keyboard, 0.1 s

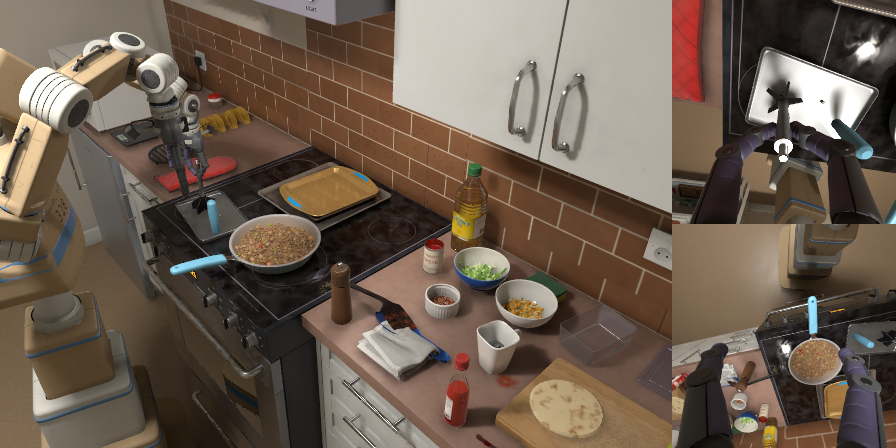R -370 622 1136, 0 100 0, -41 0 91, 126, tips 0 -74 146, 0 74 147. L -469 887 1639, 0 100 0, 80 0 -61, 9, tips 0 13 145, 0 -13 146. Base. Camera 1946, -2 56 83, 100 3 0

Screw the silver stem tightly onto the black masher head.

L> e12 x9
